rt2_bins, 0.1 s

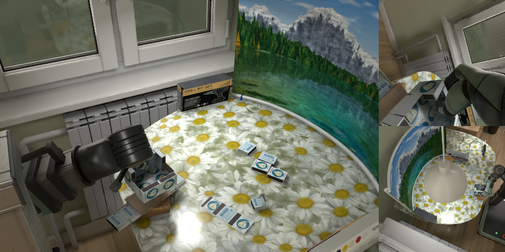R 73 -440 881, 20 -50 -84, 93 36 0, 8, tips 16 32 125, 21 57 125, 4 55 126, -12 53 122. Camera -581 -272 1492, 73 -34 -60, -43 -90 -1

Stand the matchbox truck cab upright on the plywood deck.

0 127 130 127 128 128 128 255 128 128 128 128 128 128 128 128 128 128 128 128
